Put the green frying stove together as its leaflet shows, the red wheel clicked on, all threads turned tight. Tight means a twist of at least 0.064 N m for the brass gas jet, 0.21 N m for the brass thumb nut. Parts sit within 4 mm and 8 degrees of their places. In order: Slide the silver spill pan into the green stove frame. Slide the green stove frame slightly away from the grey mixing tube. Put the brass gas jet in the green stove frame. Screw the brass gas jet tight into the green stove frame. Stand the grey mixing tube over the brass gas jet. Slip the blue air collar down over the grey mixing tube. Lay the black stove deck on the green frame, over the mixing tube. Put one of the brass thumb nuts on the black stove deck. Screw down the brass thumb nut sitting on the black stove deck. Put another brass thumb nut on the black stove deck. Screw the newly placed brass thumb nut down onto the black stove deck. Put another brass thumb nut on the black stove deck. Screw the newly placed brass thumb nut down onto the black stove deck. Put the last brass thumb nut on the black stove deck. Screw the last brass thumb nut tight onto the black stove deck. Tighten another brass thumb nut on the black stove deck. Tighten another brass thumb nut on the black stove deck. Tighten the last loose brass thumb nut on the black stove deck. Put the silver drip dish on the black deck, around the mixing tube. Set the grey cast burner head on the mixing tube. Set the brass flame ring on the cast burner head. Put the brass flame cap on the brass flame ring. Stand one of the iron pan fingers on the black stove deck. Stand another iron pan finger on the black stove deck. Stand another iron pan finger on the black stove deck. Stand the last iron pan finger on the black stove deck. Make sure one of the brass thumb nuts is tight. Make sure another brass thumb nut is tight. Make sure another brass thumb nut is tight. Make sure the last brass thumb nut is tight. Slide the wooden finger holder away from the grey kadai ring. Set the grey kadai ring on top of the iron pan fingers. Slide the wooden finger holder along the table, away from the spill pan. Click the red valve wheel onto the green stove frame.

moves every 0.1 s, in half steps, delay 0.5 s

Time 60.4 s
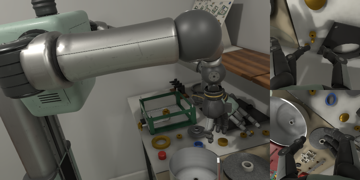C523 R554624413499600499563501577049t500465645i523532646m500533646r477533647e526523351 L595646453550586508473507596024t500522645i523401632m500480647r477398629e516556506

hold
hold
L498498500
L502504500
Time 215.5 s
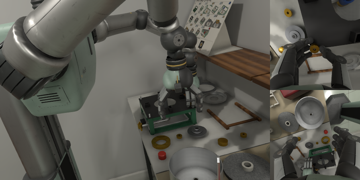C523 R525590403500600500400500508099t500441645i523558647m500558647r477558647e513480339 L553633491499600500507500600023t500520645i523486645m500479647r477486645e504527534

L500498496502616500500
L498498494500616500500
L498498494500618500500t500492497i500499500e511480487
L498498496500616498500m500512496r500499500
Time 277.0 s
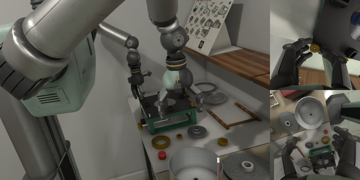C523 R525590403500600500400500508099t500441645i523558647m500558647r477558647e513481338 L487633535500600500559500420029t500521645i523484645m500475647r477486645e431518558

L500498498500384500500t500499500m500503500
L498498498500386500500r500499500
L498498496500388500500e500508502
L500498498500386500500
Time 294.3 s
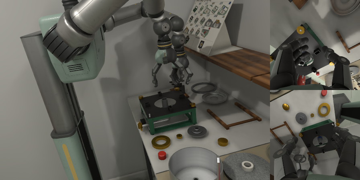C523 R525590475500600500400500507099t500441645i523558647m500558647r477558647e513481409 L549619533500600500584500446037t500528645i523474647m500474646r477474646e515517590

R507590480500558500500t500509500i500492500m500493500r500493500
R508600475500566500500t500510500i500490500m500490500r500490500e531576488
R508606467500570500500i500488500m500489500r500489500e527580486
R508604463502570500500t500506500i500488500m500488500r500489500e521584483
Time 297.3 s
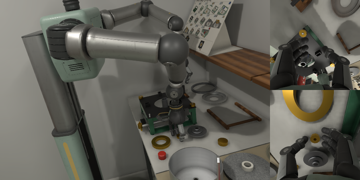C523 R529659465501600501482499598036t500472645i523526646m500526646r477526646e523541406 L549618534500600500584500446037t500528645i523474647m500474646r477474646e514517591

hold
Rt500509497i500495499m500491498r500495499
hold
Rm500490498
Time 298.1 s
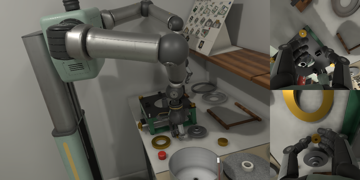C523 R529659465501600501482499598022t500482643i523514645m500522646r477514645e522541406 L549618534500600500584500446037t500528645i523474647m500474646r477474646e514517591

R485458491500430500500
R482462493500424500500e501466490
R478464497500424500500e499478492
R474462504500420500500t500507498r500499500e502470502
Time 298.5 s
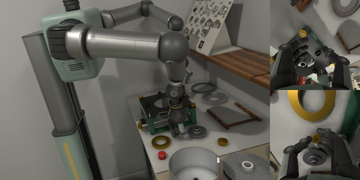C523 R529656465501600501474499596022t500483643i523513645m500523647r477513645e523540406 L550618534500600500584500446037t500528645i523474647m500474646r477474646e514517591

R472462508500418500500t500506498m500489496e505458514
R469462514498418500500t500505499m500489497r500500501
R467462518498418500500i500501501
R465462520500418500500t500504499r500501501
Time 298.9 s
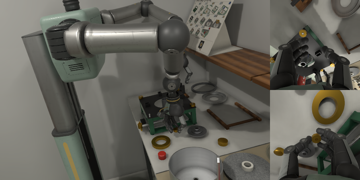C523 R525646464501600501424500565022t500483644i523512645m500523648r477513645e523530403 L549618534500600500584500446037t500528645i523474647m500474646r477474646e514517591

R465462520500418502500m500491498r500501500
R463462523500418502500t500504499i500501500r500501500e502458534
R464464524500418500500t500503499r500502500e501458540
R464464526500418500500t500502499i500501500m500492497e500462536
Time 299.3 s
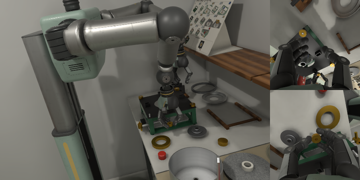C523 R519638466501600500400501508022t500482644i523513645m500522648r477512645e524521408 L549618534500600500584500446037t500528645i523474647m500474646r477474646e514517591

R466464526500418500500e498464536
R466466526500418500500m500492497e497464538
R466468524500418502500t500505499m500492498e494466536
R468472524500418502500t500507498i500499500m500492498r500499500e494468534
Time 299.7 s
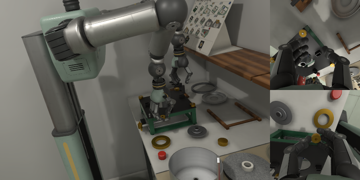C523 R511630471500600500415500447022t500482645i523514646m500522648r477513646e525512415 L549618534500600500584500446037t500528645i523474647m500474646r477474646e514518591

R470476524502418502500t500508498e492472535
R473484520502418502500m500491498
R477494516500420500500t500506498
R485508509500436500500m500491498
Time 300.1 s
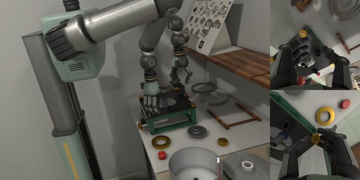C523 R504623477500600500462500407023t500480645i523514646m500521647r477515646e524504424 L549618534500600500584500446037t500528645i523474647m500474646r477474646e514517591

R490518505500458500500t500504499i500501500m500491497
R496514500502478500500t500503499m500492497r500501500
Rt500502499
R498498496500500500500m500493498
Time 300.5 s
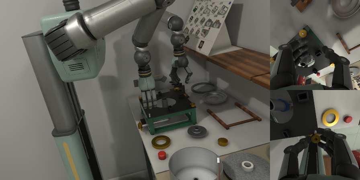C523 R498620482500600500524500403022t500482645i523513645m500522648r477514646e522499432 L549618534500600500584500446037t500528645i523474647m500474646r477474646e514517591

Rm500492498
R498500498t500506498m500492498r500499500
R498510496t500507498i500499500
R498522494m500492498
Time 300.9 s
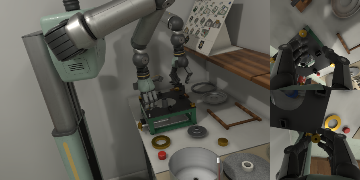C523 R498623483500600500543500410023t500481645i523514646m500521647r477514646e523500434 L550618534500600500584500446037t500528645i523474647m500474646r477474646e515517591

R497524492
R497520492500500500500t500506498
R498510494t500505499
Rt500504499i500501500m500492498r500501500
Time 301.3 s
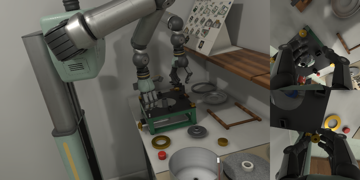C523 R497624482500600500543500410023t500480645i523514646m500521647r477514646e523501434 L549618534500600500584500446037t500528645i523474647m500474646r477474646e514517591

hold
Rt500504499
R498500500t500503499m500493498
hold
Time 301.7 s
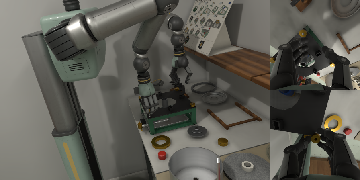C523 R497628481499600499543500410022t500481645i523513645m500521647r477514646e524505434 L550618534500600500584500446037t500528645i523474647m500474646r477474646e514517591

R500502500
R500504498m500492498
R498508498
R498508498t500504498
R498498498m500493498
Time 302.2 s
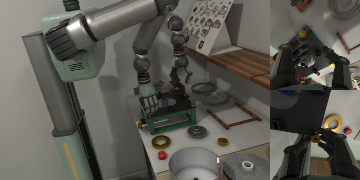C523 R497628481499600499543500410023t500481645i523514646m500521647r477514646e524505434 L549618534500600500584500446037t500528645i523474647m500474646r477474646e514517591

hold
hold
hold
hold
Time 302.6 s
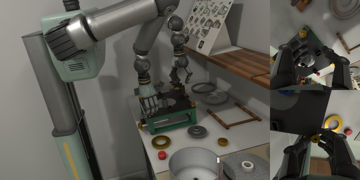C523 R498629481499600499543500410023t500480645i523514646m500521647r477514646e524506435 L549618534500600500584500446037t500528645i523474647m500474646r477474646e514517591

hold
Rt500505499m500492497
Rt500507498i500499500m500490497r500499500
R496494498
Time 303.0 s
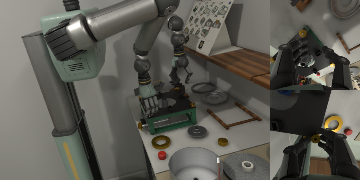C523 R498629481499600499543500410023t500480645i523514646m500521647r477514646e524506434 L549618534500600500584500446037t500528645i523474647m500474646r477474646e514517591

R496498498
R498504498m500491497
R498508498t500506499
R498498498m500492498
Rt500505499
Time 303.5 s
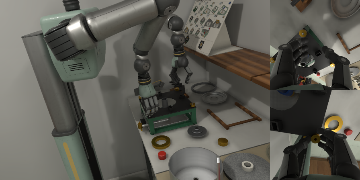C523 R498629481499600499543500410022t500481645i523514646m500521647r477514646e524506434 L549618534500600500584500446037t500528645i523474647m500474646r477474646e514517591

hold
Rm500491497
hold
hold
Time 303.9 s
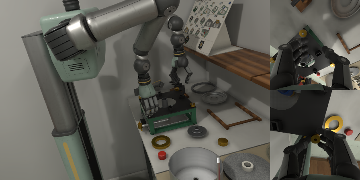C523 R497629481499600499543500410022t500481645i523513645m500521647r477514646e524506435 L549618534500600500584500446037t500528645i523474647m500474646r477474646e514517591

Ri500501500m500492498
R500500498t500504498r500501500
R500502498t500503499m500493498
hold
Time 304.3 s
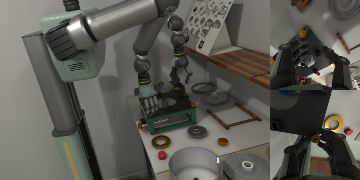C523 R498629481499600499543500410022t500481645i523513645m500521647r477514646e524506434 L549618534500600500584500446037t500528645i523474647m500474646r477474646e514517591

hold
R498498500t500504499m500492498
R496498500
hold
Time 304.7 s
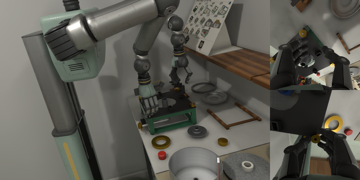C523 R498629481499600499543500410023t500481645i523514646m500521647r477514646e524506434 L549618534500600500584500446037t500528645i523474647m500474646r477474646e514517591

hold
R496498498
hold
R496498496
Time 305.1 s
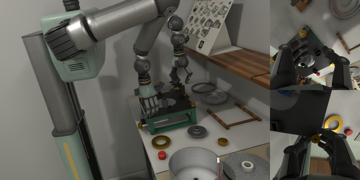C523 R498630481499600499543500410023t500481645i523514646m500521647r477514646e524506434 L549618534500600500584500446037t500528645i523474647m500474646r477474646e514517591

R498498496
R500500498
R500500498
hold
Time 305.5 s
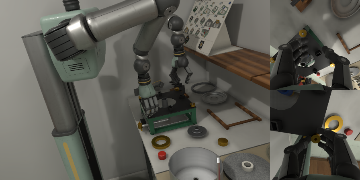C523 R497629481499600499543500410023t500481645i523514646m500521647r477514646e524506435 L550618534500600500584500446037t500528645i523474647m500474646r477474646e514517591

R500498498
hold
Rm500493498
hold
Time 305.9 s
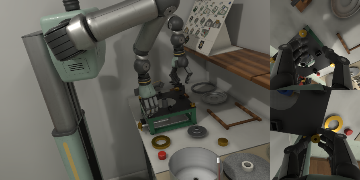C523 R498630481499600499543500410023t500481645i523514646m500521647r477514646e524506434 L549618534500600500584500446037t500528645i523474647m500474646r477474646e514517591

R498502498
R498508498
R498510498
R498510498
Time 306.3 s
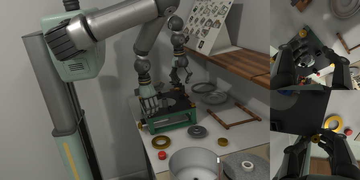C523 R498630481499600499543500410023t500481645i523514646m500521647r477514646e524506434 L549618534500600500584500446037t500528645i523474647m500474646r477474646e514517591

R498510498
R498510498
R498498498
hold
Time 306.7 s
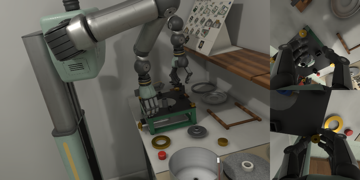C523 R498631481499600499543500410023t500481645i523514646m500521647r477514646e524508434 L549618534500600500584500446037t500528645i523474647m500474646r477474646e514517591

hold
hold
hold
hold
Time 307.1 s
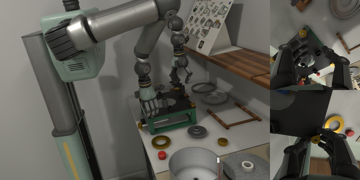C523 R498632481499600499543500410023t500481645i523514646m500521647r477514646e525509435 L549618534500600500584500446037t500528645i523474647m500474646r477474646e514517591

R500498498500508500500
R500498500500548500500t500507498i500499500m500491498r500499500
R500498500500590498500t500508497r500498500
R500498500500608498500t500508497i500498500m500490497
R502498500500614498500m500489497e505520480
R500498500500612498500t500506498m500490497
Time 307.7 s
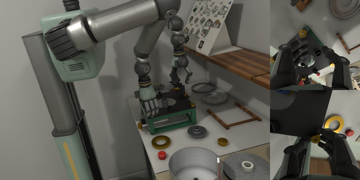C523 R498632481499600499542500409023t500480645i523514646m500521647r477514646e525509434 L549618534500600500584500446037t500528645i523474647m500474646r477474646e514517591

R500498500500614498500t500505498
R500498498500616498500i500501500m500490497r500501500
R500498498500614500500t500504499m500490497e501522482
R500498498500612500500t500503499
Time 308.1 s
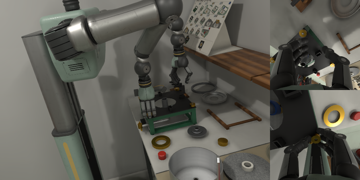C523 R498632481500600500487500401022t500482645i523513646m500522648r477513646e526513431 L549618534500600500584500446037t500528645i523474647m500474646r477474646e514517591

R500498498500614498500
R498498498500614498500
R498498500500614498500t500504499e501522486
R498500500500614498500
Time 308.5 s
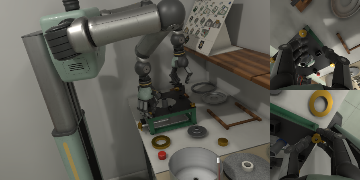C523 R498632481500600500411500454023t500482645i523513646m500522648r477513646e526519426 L549618534500600500584500446037t500528645i523474647m500474646r477474646e514517591

R498500498500612500500m500489497e497520488
R498498498500614500500
R498498500500614498500t500505498m500490497
R498500500500614498500e499514492
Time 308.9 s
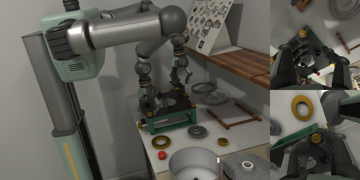C523 R498632480500600500407500538023t500482645i523513646m500522648r477514646e526525423 L549618534500600500584500446037t500528645i523474647m500474646r477474646e514517591

R498500500500614498500e502492502
R498498500500614500500e500492502
R498498500500606500500t500507498i500499500r500499500
R500500498500566500500
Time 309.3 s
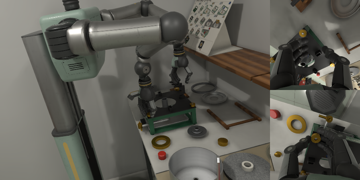C523 R498632480499600500468500595022t500481645i523513646m500521647r477514646e526530420 L549618534500600500584500446037t500528645i523474647m500474646r477474646e515517591

Rt500508498
R500498498
hold
Rt500506498m500493498
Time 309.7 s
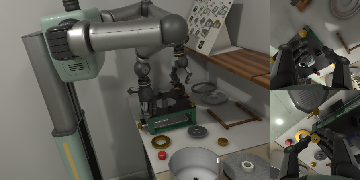C523 R498632480500600500551500586022t500480645i523513646m500521647r477514646e526530420 L549618534500600500584500446037t500528645i523474647m500474646r477474646e514517591

R500500500498498498500t500502499m500498499
R500500500498496498500t500499500m500501500
R502498500500494500500i500501500r500501500
R502498502500486500500t500499500i500502500m500501500r500502500
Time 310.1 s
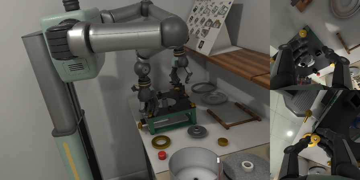C523 R497632480499600500566500575022t500480645i523513646m500520647r477513646e526531420 L549618534500600500584500446037t500528645i523474647m500474646r477474646e514517591

R500500500500448500500m500502500
R498500500502408500500t500498499i500504500m500504500r500504500e501480508
R498498500502390500500t500495499i500509501m500506500r500509501
R498498500500388500500t500494499i500510501r500510501
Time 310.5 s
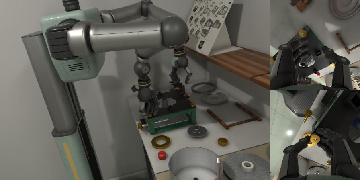C523 R498632481500600500565500576024t500479646i523513646m500521647r477513646e526531421 L549618534500600500584500446037t500528645i523474647m500474646r477474646e514517591

R496500498500386500500t500496499m500502500e503476512
R498498498500386500500t500499499m500499499
R498498498500388502500t500501500
R496498498500388502500i500501500r500501500
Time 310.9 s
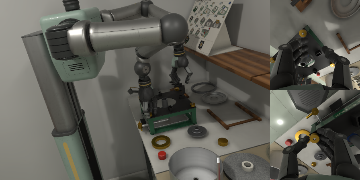C523 R498632481500600500513500599031t500476645i523517646m500524647r477517646e526527422 L550618534500600500584500446037t500528645i523474647m500474646r477474646e515517591

R498498496500388500500i500501500r500501500e499476512
R498498498500388500500
R498498498500388500500e499472512
R498500498500388502500
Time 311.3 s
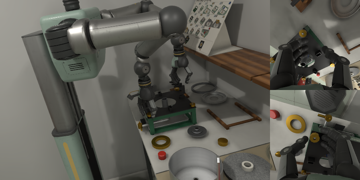C523 R498632481500600500433500574036t500472645i523524646m500526647r477524647e526523425 L549618534500600500584500446037t500528645i523474647m500474646r477474646e515517591

R498500498500386502500
R498498498502388500500e497474510
R498498496502388500500
R498498498500386500500
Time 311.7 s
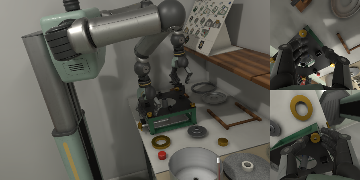C523 R498632481501600500400501499034t500473645i523525647m500525646r477525647e526517429 L549618534500600500584500446037t500528645i523474647m500474646r477474646e514517591

R498498498500390500500e493474520
R500498498500388500500
R500500498500388502500
R500498498500388502500
